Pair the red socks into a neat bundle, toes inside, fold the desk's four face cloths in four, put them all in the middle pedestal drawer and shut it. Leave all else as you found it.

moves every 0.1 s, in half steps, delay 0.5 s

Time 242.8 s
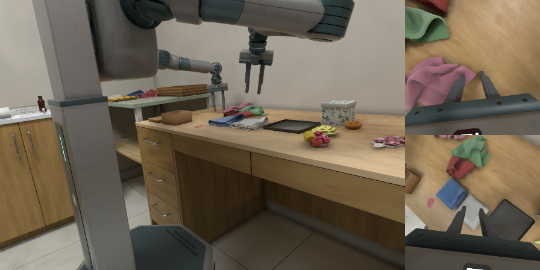C513 R552520517494594534593518467040e578470413 L522555638503600500400503499045e441469610

L503502497
L506502499501500498494
L508502499
L508502499501500498494
L508502499
L507502498500500497494
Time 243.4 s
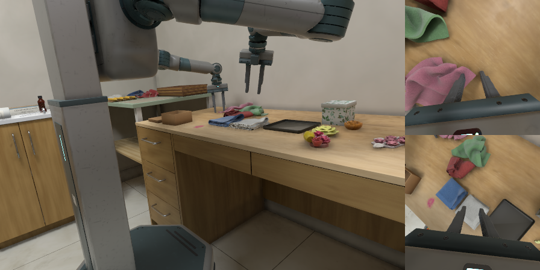C513 R552520517494594534593518467040e578470413 L522556638503600500400503499045e441469609

L507504498
L506504499500500497494
L507502498500500497500
L508502499501500496494
L508504499501500496500
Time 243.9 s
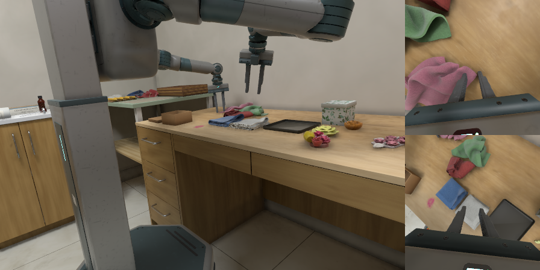C513 R552520517494594534593518467040e578470413 L524556638505600500400505500027e442470609

L506504499501500496495
hold
L501504498500500500497
L498504499500500500500
L498504499500500500497
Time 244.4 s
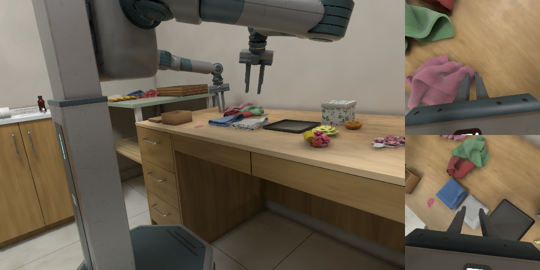C513 R552520517494594534593518467040e578470413 L526556638507600500400507500015e443470609

hold
hold
hold
hold
L496504499500500500504
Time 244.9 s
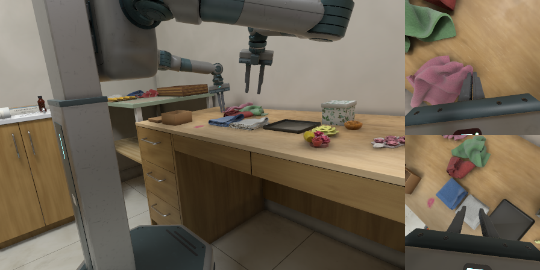C513 R552520517494594534593518467040e578470413 L527556638509600500400509500003e443470609

hold
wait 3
R496494502504498498500 L490472500500494500500
R492492504508496496500 L482440500498488499500
R488490505513494497500 L475412502497482495500
R485490506513494497500 L472400500496480492500
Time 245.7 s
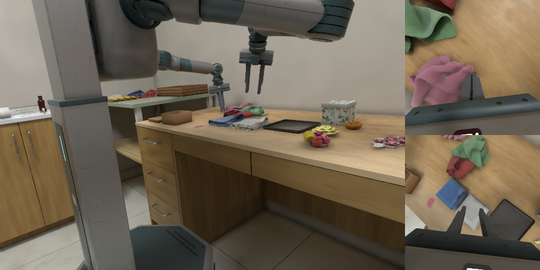C513 R552520517494594534593518467040e578470413 L527556638510600500400510500003e442470609

R485490509513492497500 L467398499496478492500
R485492509513492497500 L464400496495478493500e446454525
R487490510513492497500 L461398497494476492500e441452524
R488490508514494499500 L457400493495472491500
R486490507515494497500 L454398490493470489500
R486490507515494497500 L450400488493470489500
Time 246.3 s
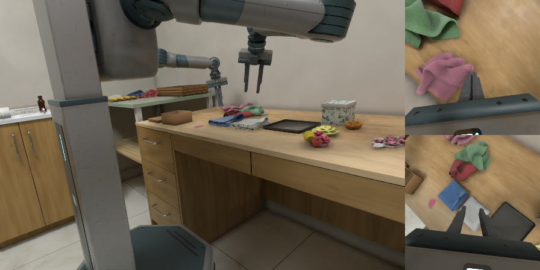C513 R550518518495591540594518471040e577471411 L523543639513599500401513490003e432463614

R486490507514492496500 L452402486493470489500
R486490507514492496500 L453404485493468489500
R486490507514492496500 L459408484493468489500
R485490509515492497500 L464410481493468489500
R485490509515492497500 L469412477493468489500e453468503
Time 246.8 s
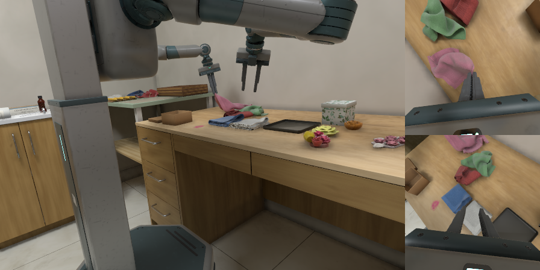C513 R548517521494587549596519478040e577473408 L515522638519598500406519471003e416454620

R487488510515492497500 L475414474493468489500e459464503
R486488507515492497500 L479414469493468489500e467468502
R485490509515492497500 L483414468493468489500e472472500
R485488509515492497500 L485412465493466489500
R485488509515492497500 L489414463493466489500
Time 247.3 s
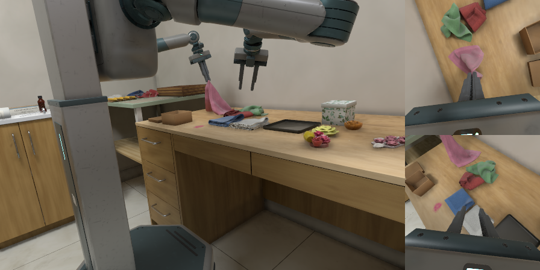C513 R545515523493582557597518486040e576474404 L506502635527596501417524449003e403448621

R485488509515492497500 L492418460493466489500
R485490509515492497500 L494422457495466488500
R485490509515492497500 L497428456495466488500
R485488509518492497500 L498438455495466488500
R484488510518492497500 L500448453492468488500
